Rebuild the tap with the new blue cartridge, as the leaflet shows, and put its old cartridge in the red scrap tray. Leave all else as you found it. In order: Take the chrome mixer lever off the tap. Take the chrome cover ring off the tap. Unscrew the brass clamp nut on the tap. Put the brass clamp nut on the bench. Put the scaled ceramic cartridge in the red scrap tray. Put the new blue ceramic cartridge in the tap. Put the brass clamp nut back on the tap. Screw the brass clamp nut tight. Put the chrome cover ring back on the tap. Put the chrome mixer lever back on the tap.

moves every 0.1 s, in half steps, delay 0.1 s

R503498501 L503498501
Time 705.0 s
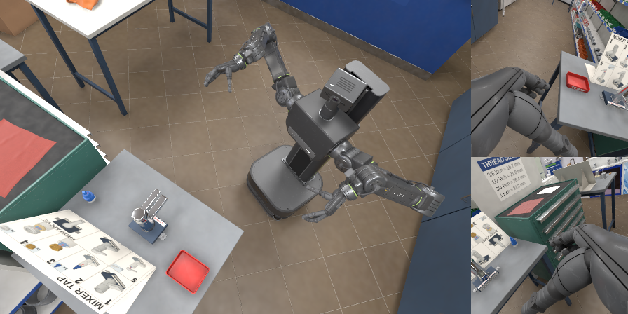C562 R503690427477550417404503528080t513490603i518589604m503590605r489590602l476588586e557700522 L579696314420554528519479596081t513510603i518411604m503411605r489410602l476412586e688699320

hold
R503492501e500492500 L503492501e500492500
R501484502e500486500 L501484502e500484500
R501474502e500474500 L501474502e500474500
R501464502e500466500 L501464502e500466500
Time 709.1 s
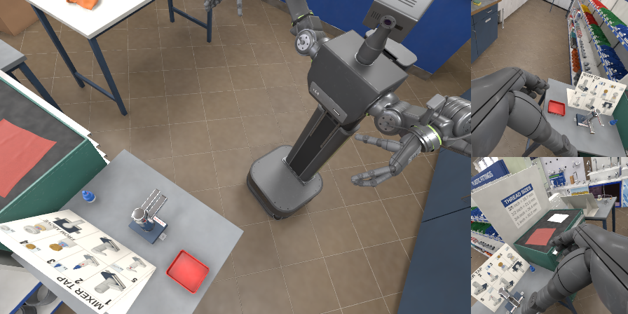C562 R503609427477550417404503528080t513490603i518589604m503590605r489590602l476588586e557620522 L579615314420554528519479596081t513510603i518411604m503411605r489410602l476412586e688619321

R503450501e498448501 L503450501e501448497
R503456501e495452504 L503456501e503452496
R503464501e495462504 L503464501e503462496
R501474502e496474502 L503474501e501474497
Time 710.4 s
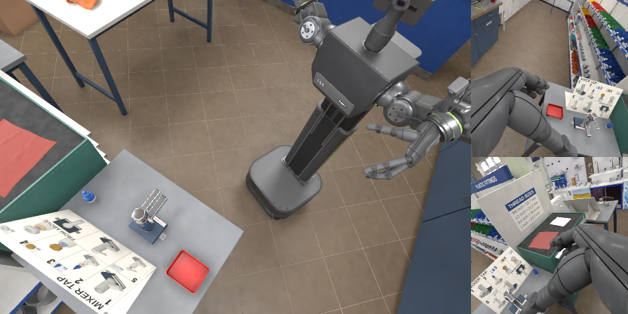C562 R501601424479550416404503526080t513490603i518589604m503590605r489590602l476588586e549611520 L579607312419553526518479596081t513510603i518411604m503411605r489410602l476412586e685610321

B541477529
L488502499 B548473534
B554470538
B558468541
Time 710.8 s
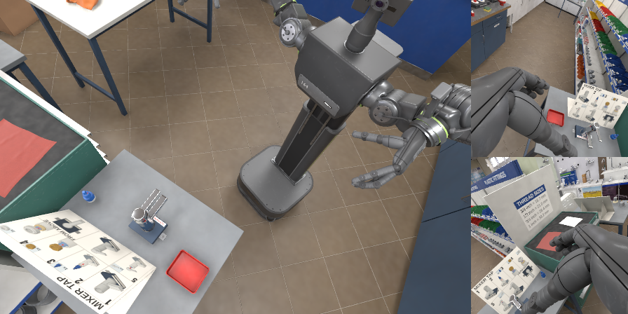C562 R480601410486550415402503518080t513490603i518589604m503590605r489590602l476588586e518610509 L568607305418553519509479597081t513510603i518411604m503411605r489410602l476412586e673610324

B560467543
B560467544
B559468543
B557469541
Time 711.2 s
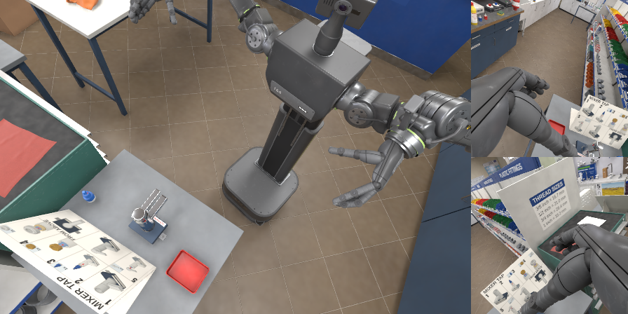C562 R451602384499550414400504503080t513490603i518589604m503590605r489590602l476588586e481610490 L554607293416554507495479598081t513510603i518411604m503411605r489410602l476412586e658610326

B552471537
B546474533
B538478528
B530483522
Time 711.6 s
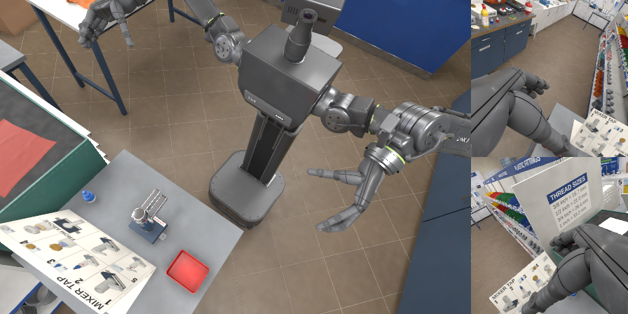C562 R434602363507551414400504494080t513490603i518589604m503590605r489590602l476588586e453611472 L544607282416554499485479597081t513510603i518411604m503411605r489410602l476412586e646610326

B520489515
B511494507
hold
hold
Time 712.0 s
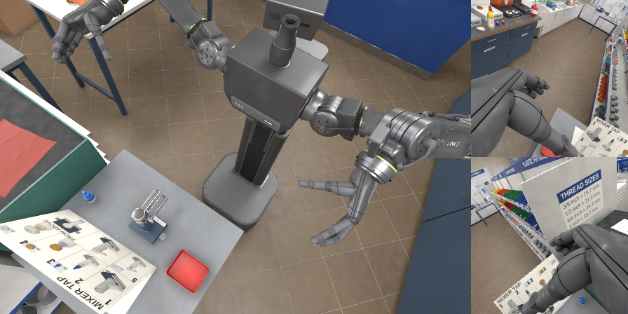C562 R430602357510550414400503491080t513490603i518589604m503590605r489590602l476588586e446611466 L543607279416554497483479596081t513510603i518411604m503411605r489410602l476412586e642610326

hold
hold
hold
hold
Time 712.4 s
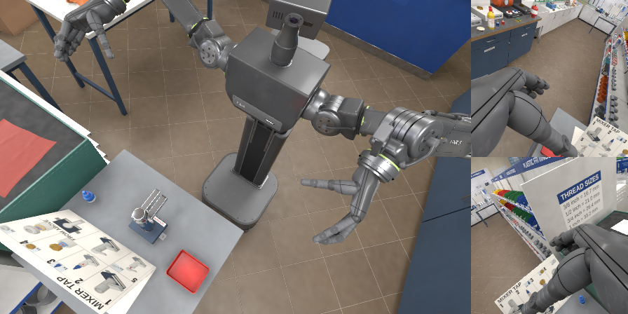C562 R431601357510550414400503491080t513490603i518589604m503590605r489590602l476588586e446610466 L543607280416554497483479596081t513510603i518411604m503411605r489410602l476412586e642610326

R497502504
R491510509504498500500e500506504
R478524515512494501500e499512507
R460542519517490503500e499516512
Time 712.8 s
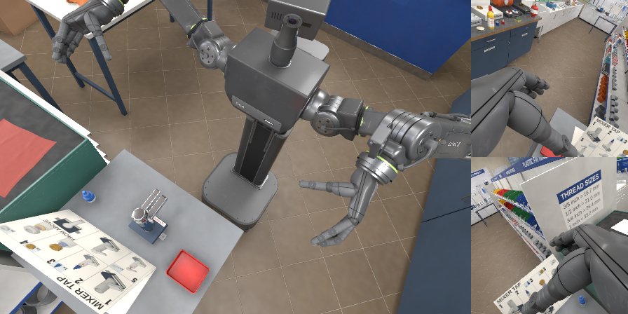C562 R430602357510551415401504490080t513490603i518589604m503590605r489590602l476588586e446611466 L543607280416554497483479596081t513510603i518411604m503411605r489410602l476412586e642610326

R445560524523486502500e496524515
R432578530528482502500e495532518
R426596536530476501500e494540520
R424612541530470503500e494546520
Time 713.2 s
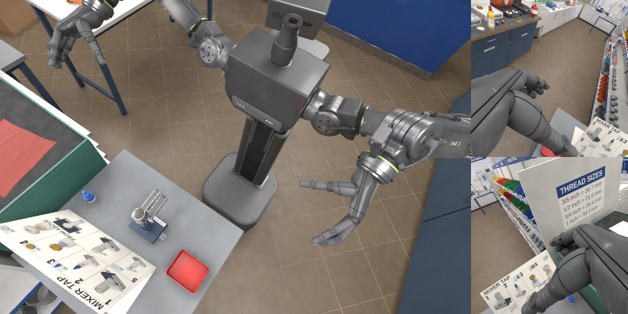C562 R421612361516561423402504483080t513490603i518589604m503590605r489590602l476588586e445616469 L543607279416554497483479596081t513510603i518411604m503411605r489410602l476412586e642610326

R426628545530464503500e492550520
R429642546529458504500e491554518
R435656545527454505500
R445666542521450507500
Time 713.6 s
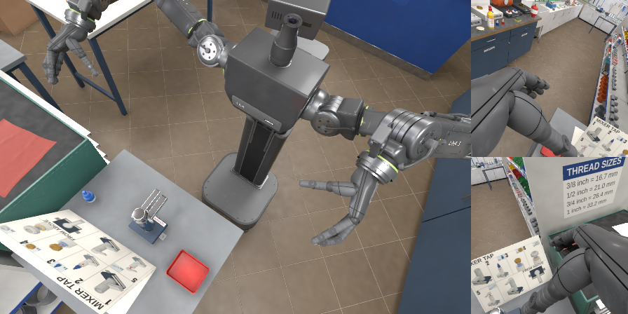C562 R410632368529572437407507465080t513490603i518589604m503590605r489590602l476588586e443625472 L543607280416554497483479596081t513510603i518411604m503411605r489410602l476412586e642610326

R456670537518448509500e485562505
R466672534514446511500e482564500
R477670531511446513500e483560497
R486664527509448514500e483554493
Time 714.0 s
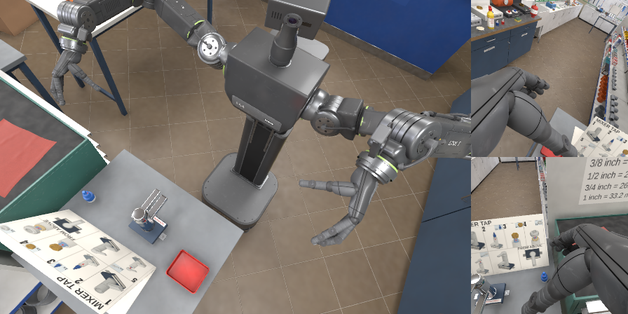C562 R402658374541579454419507441080t513490603i518589604m503590605r489590602l476588586e441634472 L543607280416554497483479596081t513510603i518411604m503411605r489410602l476412586e642610326

R494654525505452515500e485548492
R501640521503456516500e487542491
R504624518503462516500e486538489
R508606516502468514500e488530488
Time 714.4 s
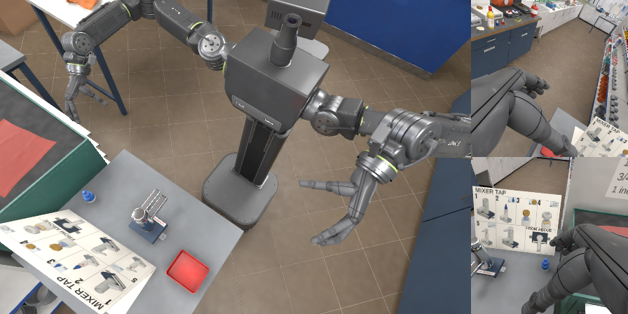C562 R401682378545583466436503423080t513490603i518589604m503590605r489590602l476588586e439641471 L543607280416554497483479596081t513510603i518411604m503411605r489410602l476412586e642610326

R506584513502474513500e489526490
R505562511503480510500
R504538509
R505520506
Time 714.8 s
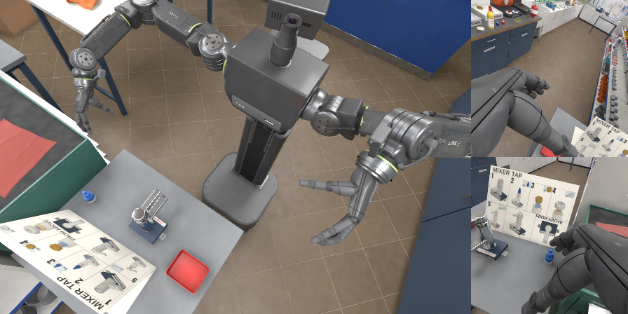C562 R402696380544586474448500415080t513490603i518589604m503590605r489590602l476588586e438644470 L543607280416554497483479596081t513510603i518411604m503411605r489410602l476412586e642610326

R504508503
hold
hold
hold
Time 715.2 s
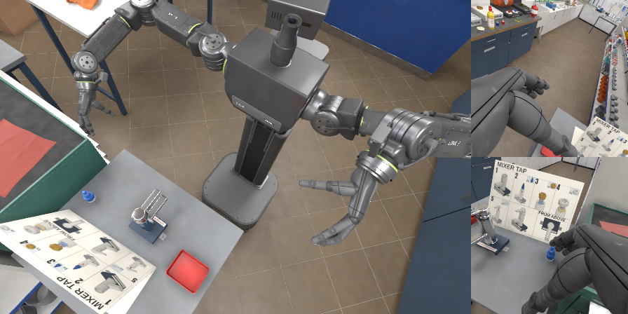C562 R402697380543587475449501414080t513490603i518589604m503590605r489590602l476588586e438644470 L543607280416554497483479596081t513510603i518411604m503411605r489410602l476412586e642610326

hold
hold
R504496503
hold
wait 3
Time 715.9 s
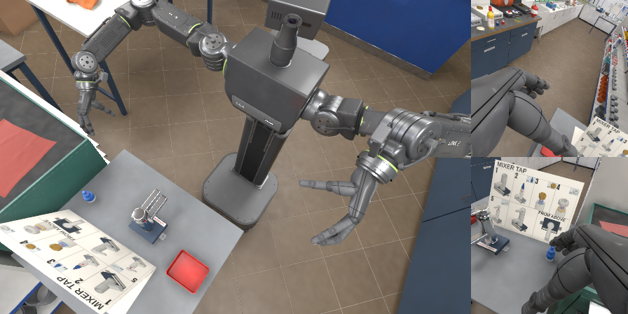C562 R402697380543587475449501414080t513490603i518589604m503590605r489590602l476588586e438644470 L543607280416554497483479596081t513510603i518411604m503411605r489410602l476412586e642610326

hold
Ri501500500r500491501l500498501
Rm501500500r500464495l502480506
Ri502500500m502500500r502447473l505455497
Rr502458456l506449473
Rr502481463l503469461
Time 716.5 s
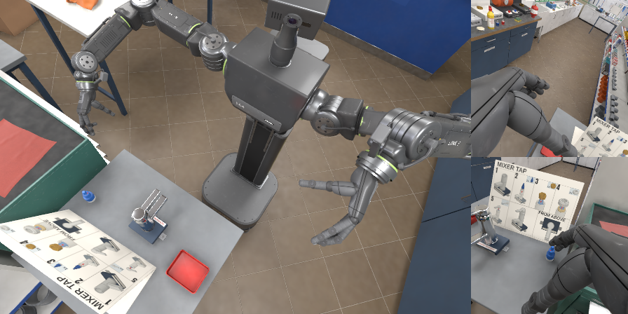C562 R402697380543587475449501414080t513490603i520589604m505590605r491536576l481542582e438644470 L543607280416554497483479596081t513510603i518411604m503411605r489410602l476412586e642610326

Rl501491472
Rr500500496l501500489
Ri500499500r500501496l501500495
R508500489499496503500t500506501i500491501m500494500
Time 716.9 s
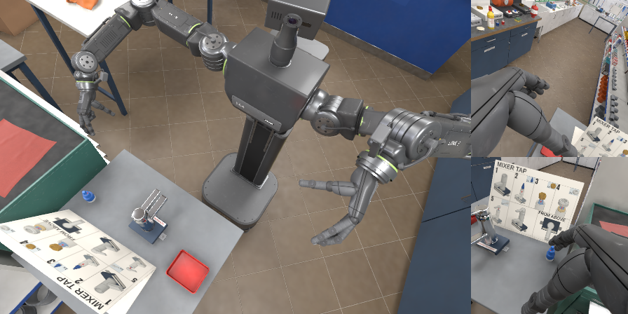C562 R402697380543587475449501414080t513490603i520588605m505589605r491534557l482532552e438644470 L543607280416554497483479596081t513510603i518411604m503411605r489410602l476412586e642610326

R517504472500488504500t500511501i500486501m500488500
R531508445499480507500t500512501i500494500m500488500
R543512419501470511500t500505500i500495500m500495500
R552516397500464513500t500505500m500496500
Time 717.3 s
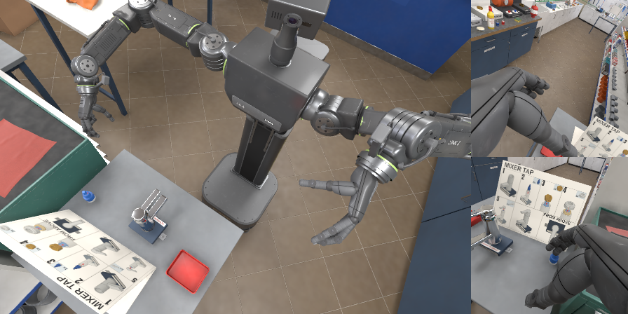C562 R406699372542588480459499409063t513501605i520577605m505578605r492534555l482533550e435646466 L543607280416554497483479596081t513510603i518411604m503411605r489410602l476412586e642610326

R561520382501458515500t500514500i500491500m500493499r500500499l500500499
R565520373501456515500t500502500i500499500m500498500r500500501
R569520371499454516500r500500501
R570522369499452516500
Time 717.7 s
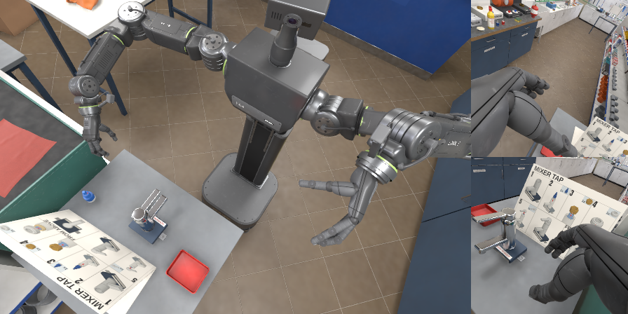C562 R416702353539592490481497402056t513505605i520574605m505575605r492534556l482533550e427651451 L543607280416554496483479596081t513510603i518411604m503411605r489410602l476412586e642610326

R570522369499452516500e467526372
R572522368500452518500
R572520368500454518500l500500501
R572520368500454518500
